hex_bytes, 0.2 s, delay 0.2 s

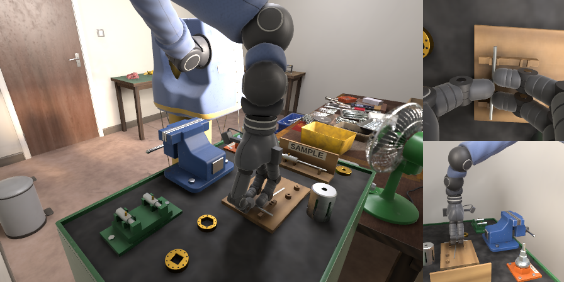R 94 347 417, 0 100 0, 68 0 73, 0, tips 0 -11 159, 15 9 160, -15 9 160. Base. Camera 369, 0 42 91, 100 -1 0

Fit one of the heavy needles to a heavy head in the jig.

8087F8789800800800FFF8008008008007F08038007F07FE800800800
